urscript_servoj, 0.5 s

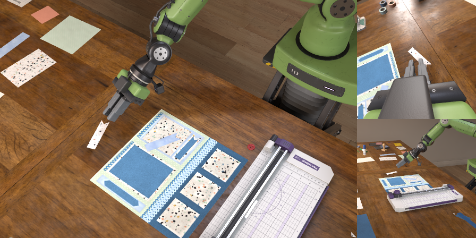R joints 55 70 16 81 -15 -12 -36, 534 -371 61, 75 -21 -62, -27 -96 0, 12. Torso joints 196. Camera 984 236 957, -48 -39 -79, -61 79 -2
servoj([0.9529, 1.2162, 0.2729, 1.4129, -0.2682, -0.2093, -0.6333])
rq_move(221)
set_torso([0.196])

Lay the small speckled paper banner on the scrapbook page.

servoj([0.9651, 1.2820, 0.2593, 1.2904, -0.3130, -0.1368, -0.6594])
